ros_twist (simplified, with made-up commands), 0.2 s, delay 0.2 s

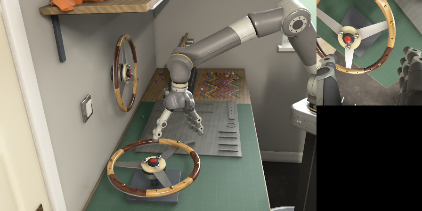R 642 -246 239, 10 -1 -99, -99 10 -10, 152, tips 0 -93 176, 30 90 179, 0 91 178, -30 91 178. Base. Camera 1310 634 879, -50 -75 -43, -81 58 -6

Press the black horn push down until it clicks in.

finished: true
